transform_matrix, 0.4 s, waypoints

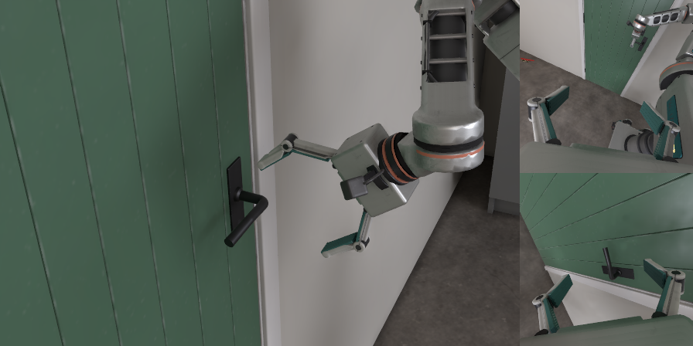R 412 -702 1090, 0 -79 -61, 0 -61 79, 144. L 388 101 1245, 24 -80 -55, -96 -29 0, 144. Camera 1253 -305 1741, -74 -40 -54, -45 89 -4
right matrix: 1.000 -0.001 -0.002 0.412 -0.002 -0.615 -0.789 -0.702 0.000 0.789 -0.615 1.090; gripper: 0.144
left matrix: 0.158 -0.958 0.241 0.388 -0.525 -0.288 -0.801 0.101 0.837 0.000 -0.548 1.245; gripper: 0.144

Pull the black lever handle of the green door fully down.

done
